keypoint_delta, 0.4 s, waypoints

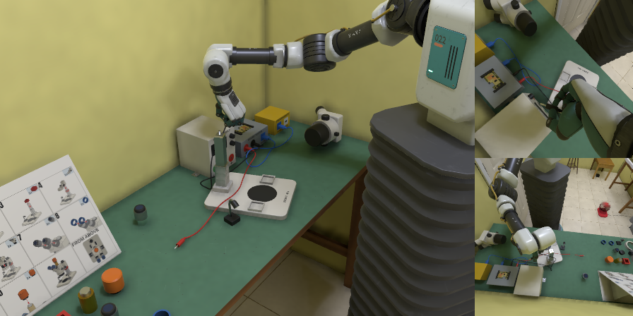R -62 648 1322, -39 84 37, 83 50 -25, 0, tips 19 35 107, 19 56 108, 7 46 63, -10 43 56, -22 42 50. Base. Camera 1570, -2 51 86, 100 4 0

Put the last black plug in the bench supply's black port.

R525547509487506465481500477t500514492i503486491m500500500r500500500l500500500 B500500500
